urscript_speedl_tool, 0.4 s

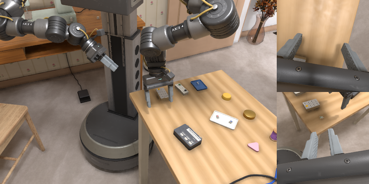R -106 571 844, 74 60 -29, -9 -33 -94, 23. L 86 656 719, 12 95 -28, -95 2 -32, 86. Camera 714, 0 64 77, 100 0 0

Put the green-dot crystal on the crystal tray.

speedl(in_tool([-0.016, 0.002, -0.131, 0.00, 0.00, 0.00]), a=5) # right
rq_move(201) # right
speedl(in_tool([-0.165, 0.053, -0.040, -0.13, -0.38, 0.37]), a=5) # left
rq_move(56) # left
